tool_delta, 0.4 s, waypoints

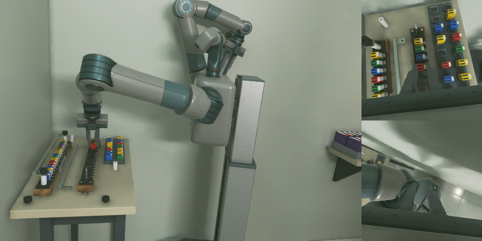R 240 129 1644, -32 94 8, 86 26 43, 30. L -371 486 1311, -8 91 40, 98 0 20, 24. Base. Camera 545, 2 25 97, 100 -9 0

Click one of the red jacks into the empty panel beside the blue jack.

R501499501 L505500508500483500476 B500500501
